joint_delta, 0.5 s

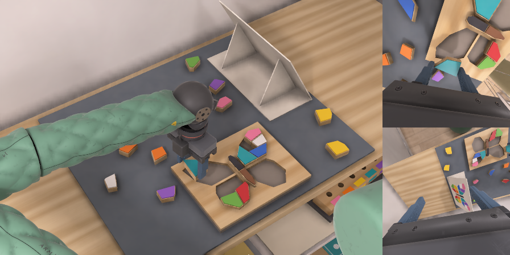R joints -19 131 32 106 129 -86 33, 666 -392 429, 0 0 -100, 0 100 0, 110. L joints 99 34 -102 121 -87 81 12, 619 31 82, 0 1 -100, -96 -29 0, 58. Torso joints 561. Camera -70 392 1092, 59 -31 -75, -47 -89 0

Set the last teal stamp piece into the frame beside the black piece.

R500502501501501500502500 L485424507469491491440496
